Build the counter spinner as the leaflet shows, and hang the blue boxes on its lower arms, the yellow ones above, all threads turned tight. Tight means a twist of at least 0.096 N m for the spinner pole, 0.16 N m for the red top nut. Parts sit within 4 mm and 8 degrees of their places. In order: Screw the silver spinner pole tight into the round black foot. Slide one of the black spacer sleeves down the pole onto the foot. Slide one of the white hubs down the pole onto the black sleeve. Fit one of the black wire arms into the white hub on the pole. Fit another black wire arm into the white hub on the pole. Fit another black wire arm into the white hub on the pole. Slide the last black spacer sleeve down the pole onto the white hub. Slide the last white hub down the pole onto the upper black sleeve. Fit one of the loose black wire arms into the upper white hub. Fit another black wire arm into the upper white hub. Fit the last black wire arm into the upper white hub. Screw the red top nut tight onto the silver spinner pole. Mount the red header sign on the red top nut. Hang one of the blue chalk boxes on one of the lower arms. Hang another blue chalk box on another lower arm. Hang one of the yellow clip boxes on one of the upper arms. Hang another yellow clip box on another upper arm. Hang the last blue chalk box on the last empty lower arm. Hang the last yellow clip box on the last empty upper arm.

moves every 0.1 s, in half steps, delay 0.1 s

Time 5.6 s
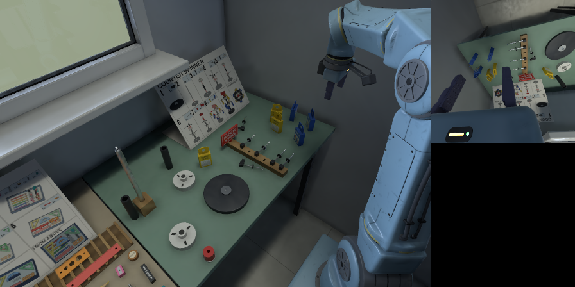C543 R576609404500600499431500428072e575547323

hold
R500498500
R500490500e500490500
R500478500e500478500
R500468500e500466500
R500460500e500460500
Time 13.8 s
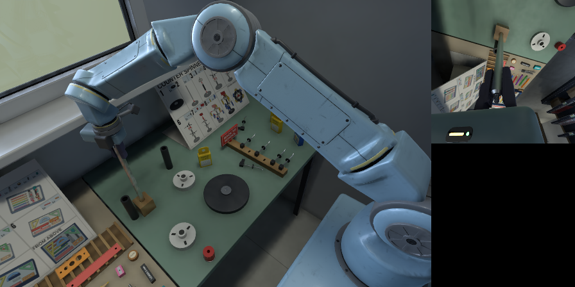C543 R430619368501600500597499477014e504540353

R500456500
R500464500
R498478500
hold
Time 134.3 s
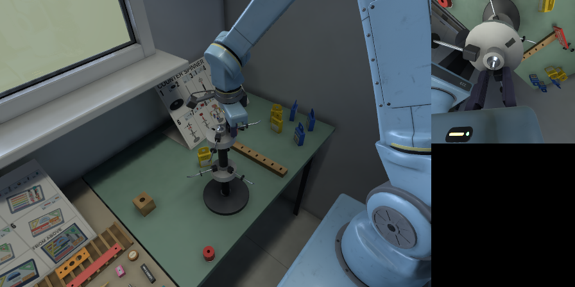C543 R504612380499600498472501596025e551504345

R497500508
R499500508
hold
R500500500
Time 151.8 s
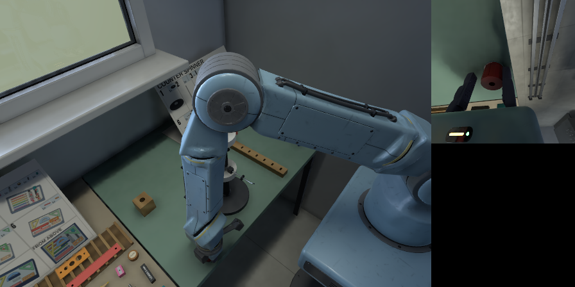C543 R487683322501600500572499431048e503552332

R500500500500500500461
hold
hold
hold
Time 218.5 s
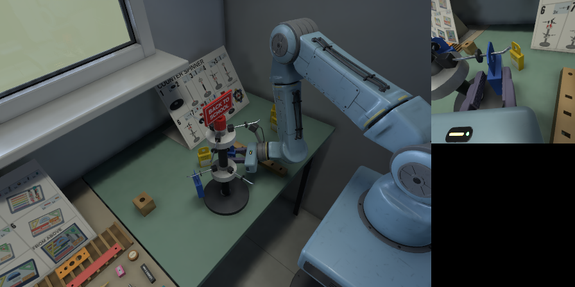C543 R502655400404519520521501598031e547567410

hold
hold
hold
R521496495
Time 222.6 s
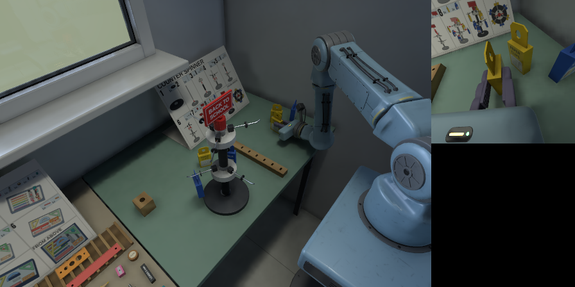C543 R557673459439519577579501562019e580582424

hold
R500498500
R500490500
R500480500
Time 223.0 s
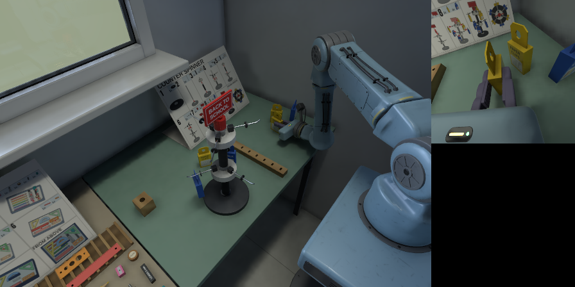C543 R557673459439519577579501562018e580582424

R500478500
R500480500
R500488500
hold
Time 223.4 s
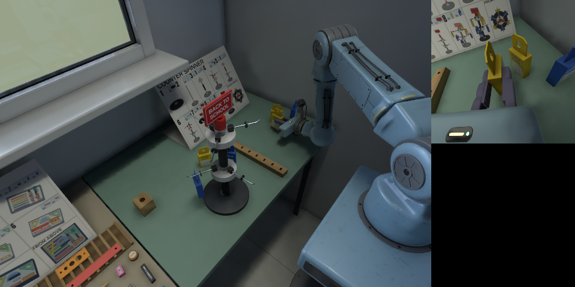C543 R557668459439519577579501562018e580578423

hold
R488484488502478502500
R473468474505454507500
R467462461507442507500
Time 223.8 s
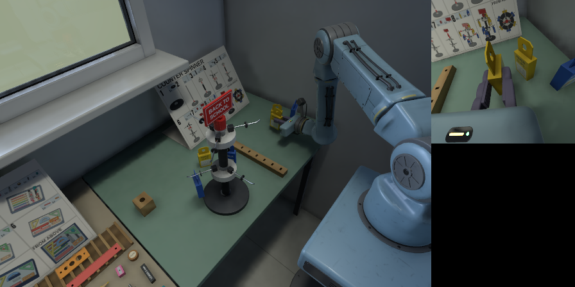C543 R554666457431517570571501570018e580577423

R460464452507434507500
R459462444509432507500
R464460440509432505500
R464460438510430503500
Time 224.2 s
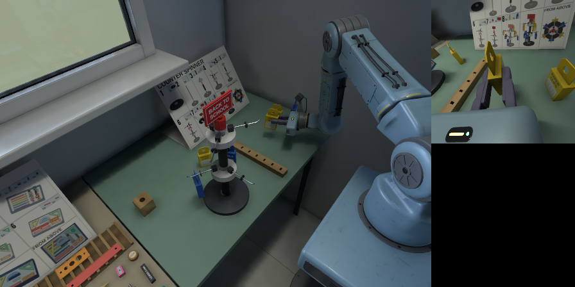C543 R545657445404509525525499597018e586571423

R464458436510430503500
R469456433510432501500
R473454430510430499500
R475454430508430497500
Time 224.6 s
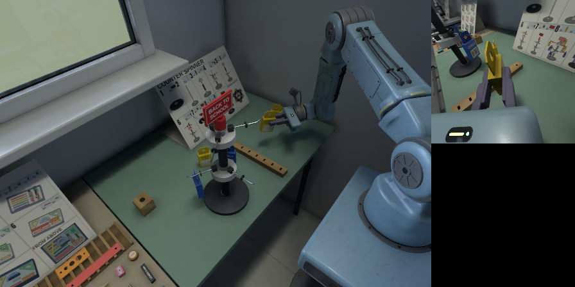C543 R539647430404508474474491596018e585564421

R477454432508432497500e464462483
R479450430508430497500e458460480
R482448429509430495500
R486448429507430493500
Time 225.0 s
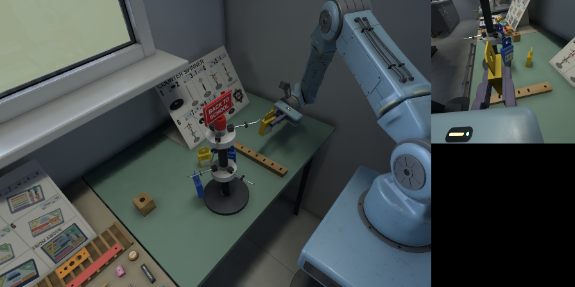C543 R535636415429513431430488570018e577555417

R490448430505432493500
R492446430505430491500
R491446432503430490500
R491446434501432490500
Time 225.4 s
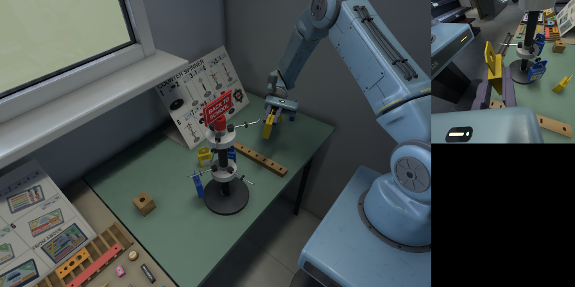C543 R533626402467519408406490532018e570548412

R493448436500432488500
R488456442498432488500
R479466451496438487500
R469486463495460491500
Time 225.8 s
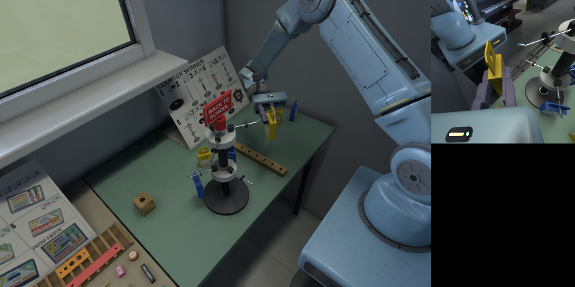C543 R530615388522519404403500477018e557542403

R467504477496484497500
R479508491
R492504497500500500500
R500500500
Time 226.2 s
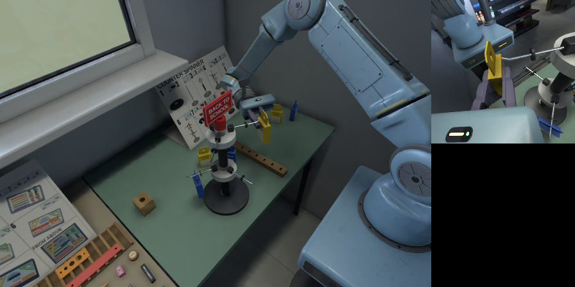C543 R526616385530517406405501470018e553545403

hold
R498500500
R492504497
R484508496500498500500
R480510495
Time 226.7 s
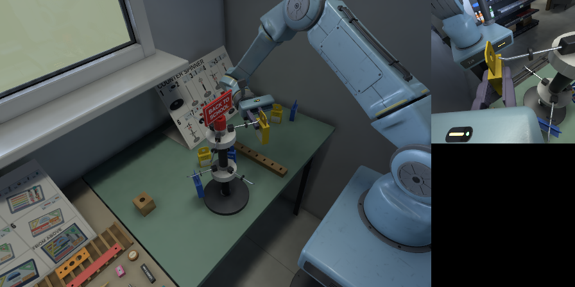C543 R524617385530517406405501470018e551546403

R480510495500498500500
R481508493
R479506493
R479504493
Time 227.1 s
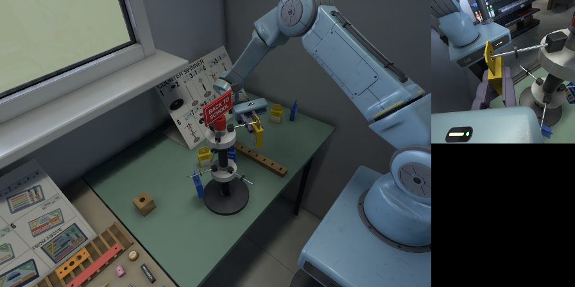C543 R520619384531517406405501469018e549548402

R481504493
R486508496
R494512499500500500513
R498508500
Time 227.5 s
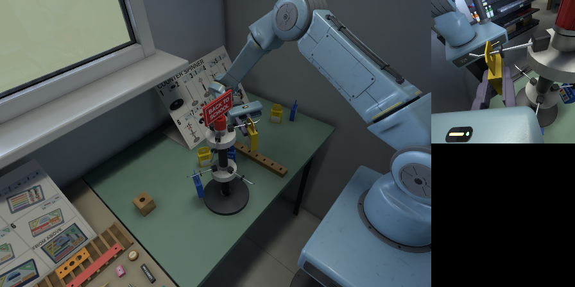C543 R516620383531517406405501469018e546549402

hold
hold
hold
R496500499
R492500497
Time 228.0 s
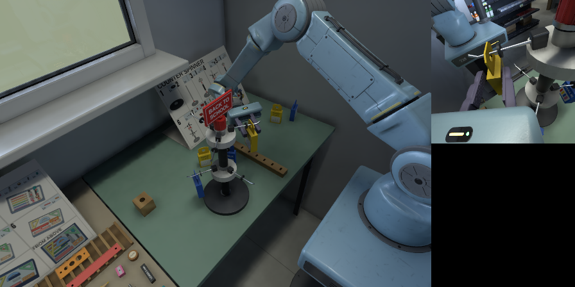C543 R516621383531517406405501469031e545550402

R492500497
hold
hold
R493496523
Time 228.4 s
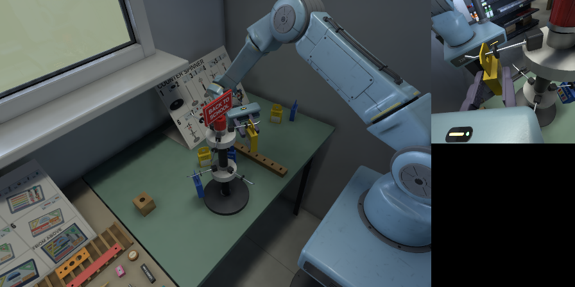C543 R515621382531517406405501469031e545551401

R485492548502500500500
R486496569507500505500
R493502578515500508500
R520524590526496514500
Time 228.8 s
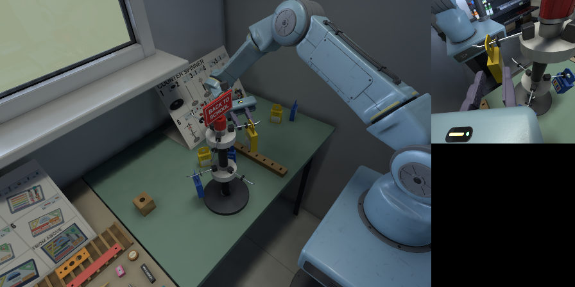C543 R513620392531520407405500469031e547555405

R547544599537490521506
R562552604539482522500
R564554606538476519500
R564554608534470517500
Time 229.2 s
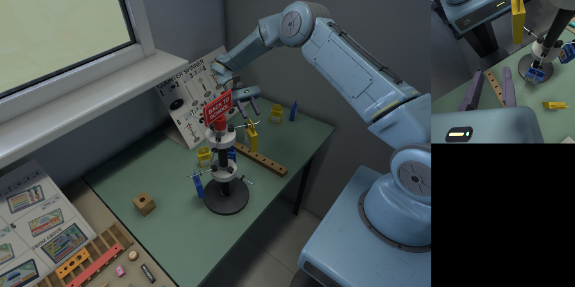C543 R521628413533546417408496461037e552557409

R561552610532466517500
R559550611530462516500
R557550615528458518500
R552550616526456520500
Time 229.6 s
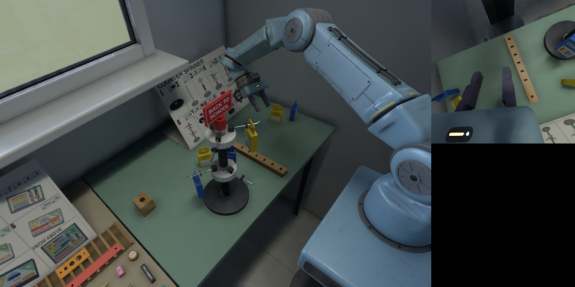C543 R534639437543567440421496439037e555562412

R550548616522454519500
R545550613520452519500
R536552602518454517500
R528550573512466512500
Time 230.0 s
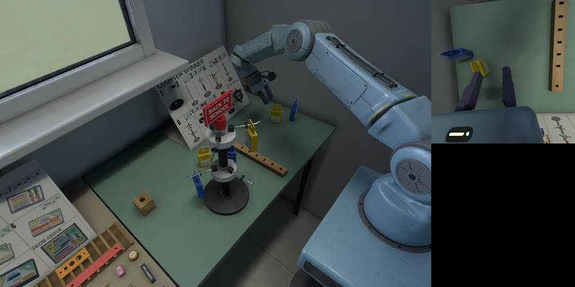C543 R545650462548582467446497416037e559571416

R520542543507482507500
R509524519503492505500
R503508506
hold
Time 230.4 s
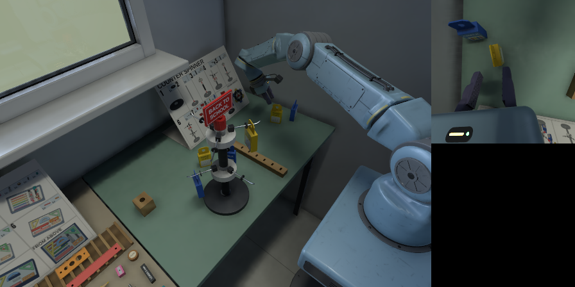C543 R549658472547586480461499408037e561578419

hold
R500520500
R500540498
R505552497
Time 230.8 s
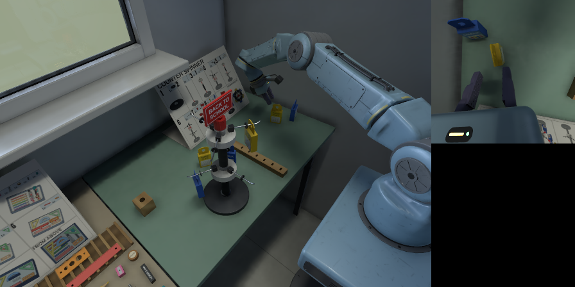C543 R549661472546586480461499408037e561581419

R513552496502500500500
R517546494
R519538493
R516528498
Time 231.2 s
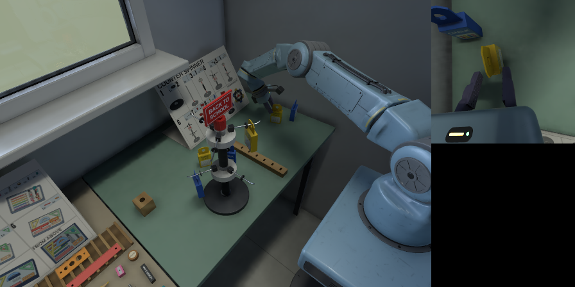C543 R552672471546586481461500408037e563586420

R513518506
R507510505
hold
hold
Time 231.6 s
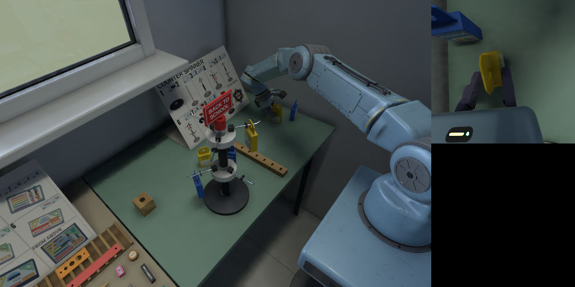C543 R554676472546587481461500408037e564588421

R500500500500500500463
hold
hold
hold
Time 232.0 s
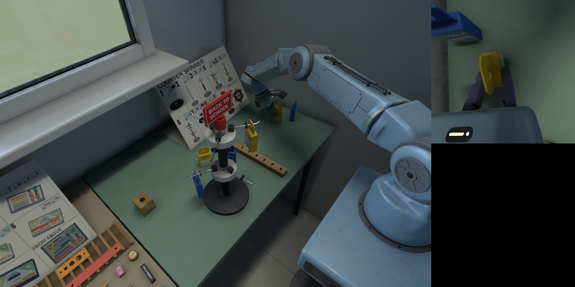C543 R554676472546587481461500408022e564588421

hold
hold
R500494500
R500484500e510490503
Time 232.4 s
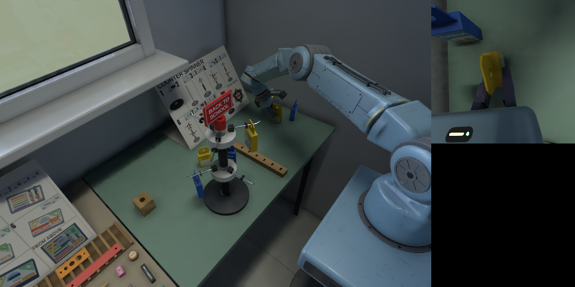C543 R554675472546587481461500408018e564588421

R500478500e506482501
R502478500e502484502
R498482500
hold
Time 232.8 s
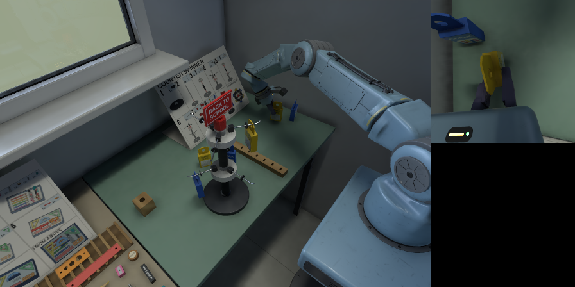C543 R554671472546587481461500408018e565585421

R500498500
hold
hold
R501474496
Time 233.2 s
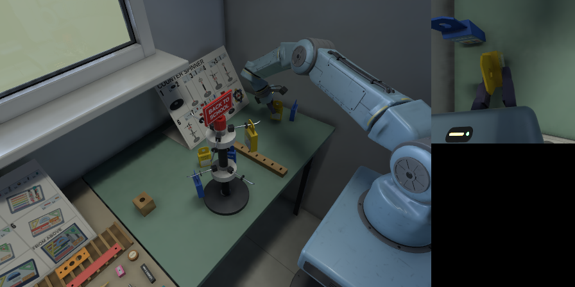C543 R554671472546587481461500408018e565584421

R501448490
R501420478
R501408462498500498500
R502400444
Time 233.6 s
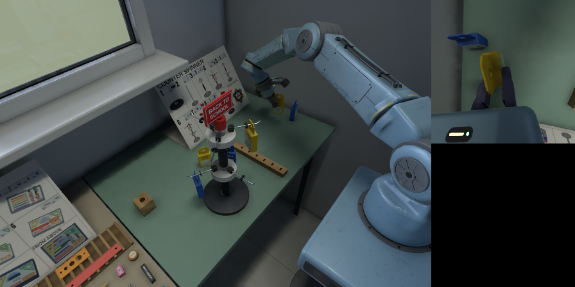C543 R555655467547586481462500408018e567567418

R502404430498500498500e523386467
R501412419499500496500
R500418411
R495426402497500495500
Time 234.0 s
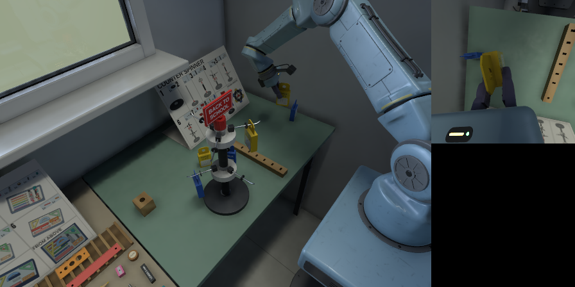C543 R555635450548586481462501408018e571542409

R492432400497498495500
R488440397
R485442391498498498500
R483448391498498498500e506436442
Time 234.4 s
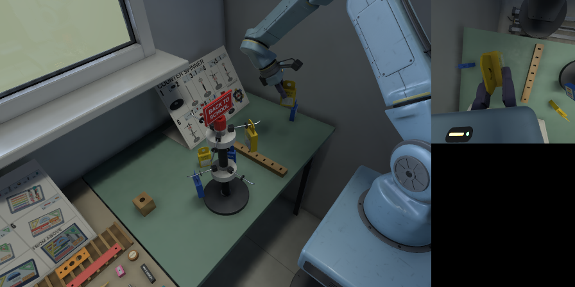C543 R553623430550584481463501407018e572528399

R479452392498498498500
R475456391498498498500
R469462389498496500500
R465466390498496500500
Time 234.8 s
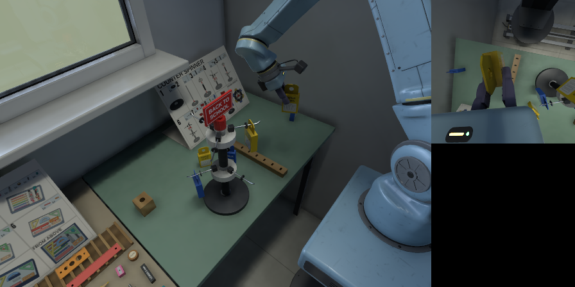C543 R548613406551584482465501406018e572515386

R463470390498496500500
R457474389498496500500
R452478392498496500500e481482459
R448482394500496500500e477490464
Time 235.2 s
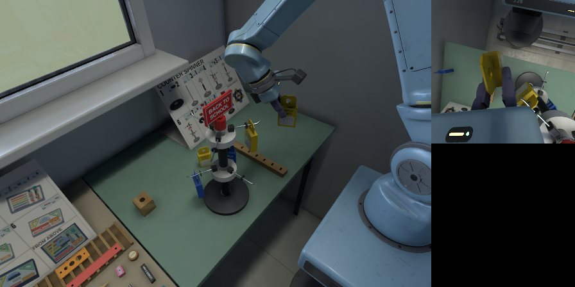C543 R538606379552584483469501405018e568506371

R444486395500494502500e470494468
R436490396500494502500
R431496402500494502500
R424502405499494504500
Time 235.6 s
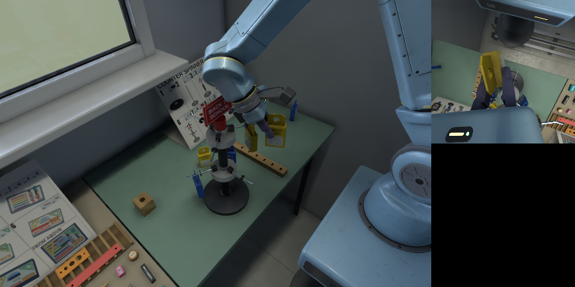C543 R527604360552584486472501404018e562506366

R418506408499494504500
R413512417499494504500
R407520428499494504500e420546495
R401532446499496504500
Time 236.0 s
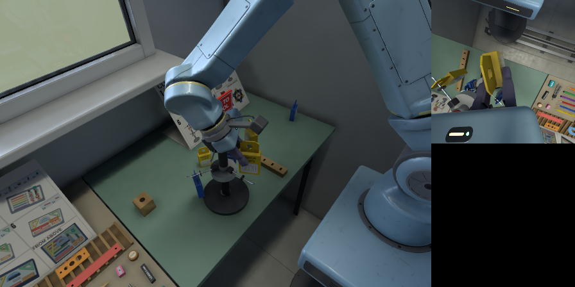C543 R509606341551586489477501403018e548511361

R400540466
R419548501500498502500
R449550533
R475538547
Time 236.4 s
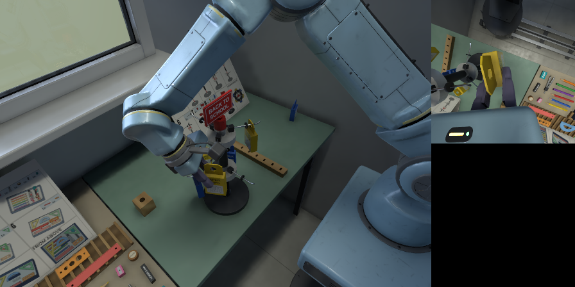C543 R489616338550586490479500402018e529526362

R494524540
R503512525
hold
hold
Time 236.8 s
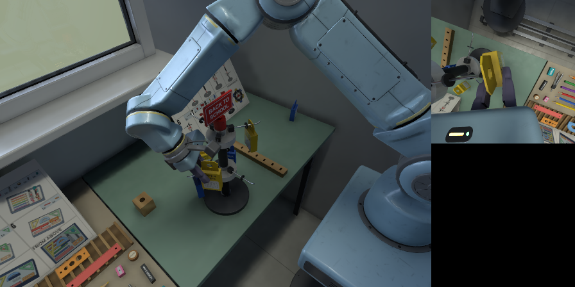C543 R488619344549586490479500402018e528528365

hold
R503498508
R503500519
R505502523
R505506521
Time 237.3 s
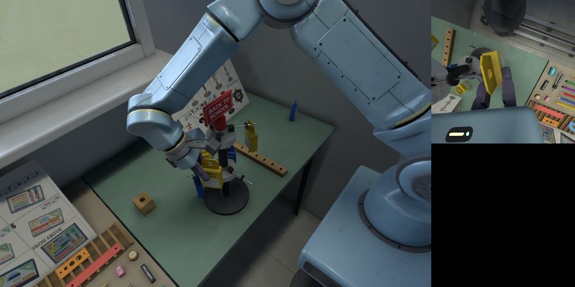C543 R489619346549586490479500402018e529528366

R505508521
R505506521
R505504523
R505504523
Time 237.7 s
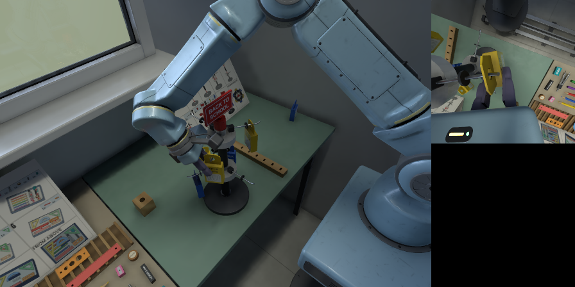C543 R490621351549586490479500402018e530528368

R502508514
R499510506500500500513
R500508502
hold
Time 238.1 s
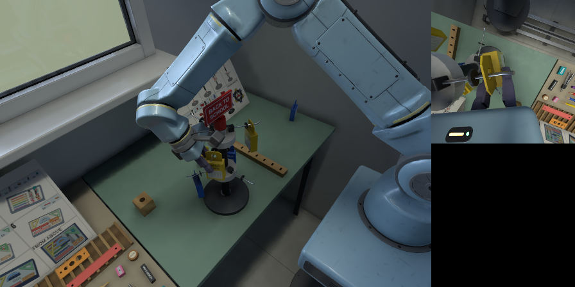C543 R491622353549586490479500402023e530529369

hold
hold
R499500496
R497500492
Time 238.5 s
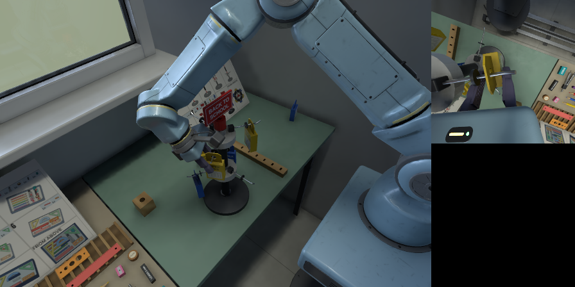C543 R491623353549586490479500402031e530529369

R497500492
hold
hold
hold
R490480503e504496501
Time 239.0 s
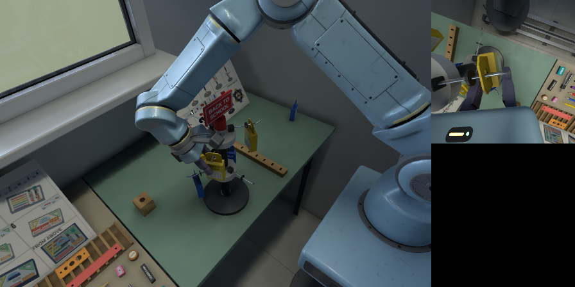C543 R490623352549586490479500402031e529529369

R477456505e505492497
R466438509
R462428515
R464416529
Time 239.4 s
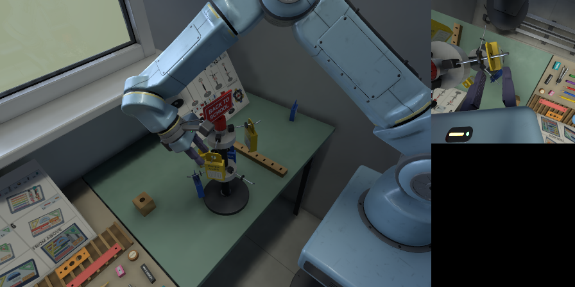C543 R483610354549586490479500402031e530527366

R471412546
R494426574502500500500
R521452594
R546480603508496497500
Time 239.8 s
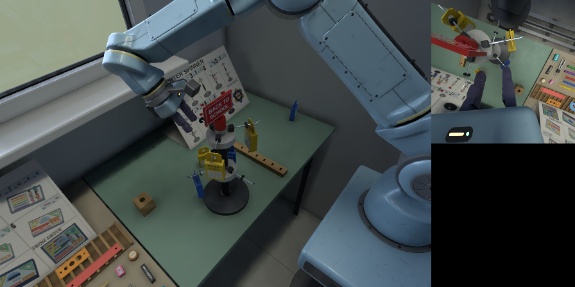C543 R481595366549587491479501402031e532525365

R562504606517490496503e541484526
R569520600519486493500e539486526
R573530599521486491503e533488521
R574536593524484489500e528490516
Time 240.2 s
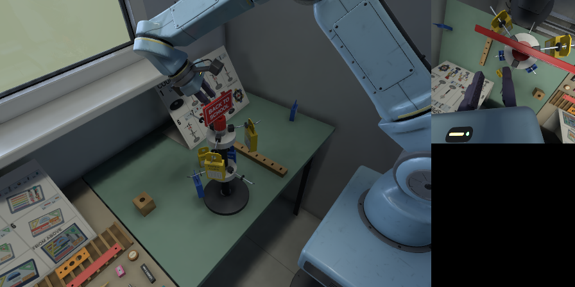C543 R494597389552585504487513402036e540521371

R577540587522482489500e524494517
R577544585520482487500e522498519
R579546584518482484500e515506522
R578548581517480482500e513510524
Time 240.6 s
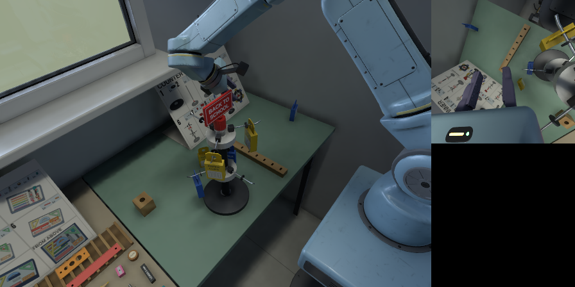C543 R511606408558578524502528404037e546520375

R578550579515478482500e508514527
R580554578513478480500e506520531
R578554576511476479500e504526533
R579556574509474477500e501530535
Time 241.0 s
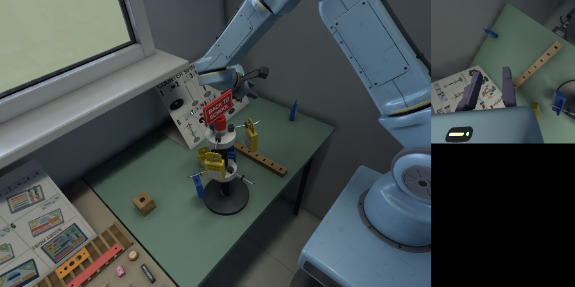C543 R531618428564564543524536410037e548525383

R579556572507474477500e499534536
R579558572506472475500e499540538
R577558569502468474500e498544540
R577562567500466474500e500546540
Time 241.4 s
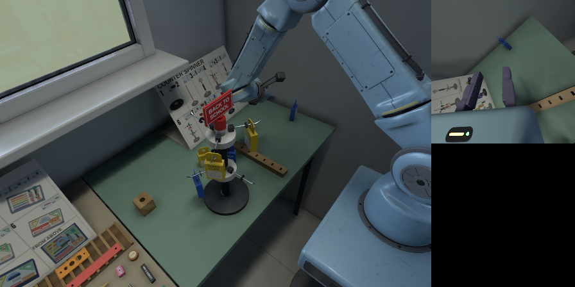C543 R546629441564552556546533417037e548531389

R577564567498464471500e502552543
R574564565494462471500e506556545
R574564563492460471500e510556546
R573564559488456472500
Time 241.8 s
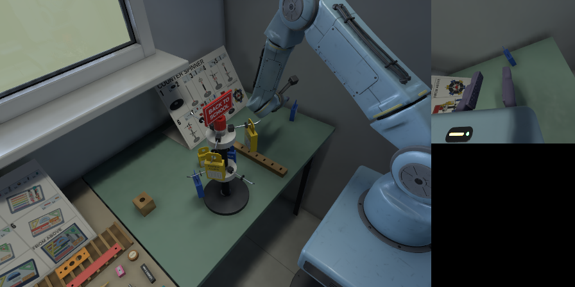C543 R565644458555541573575515436037e550545401

R563562553487458474500
R549550539490470482500
R533536527495484493500
R518518515498494498500
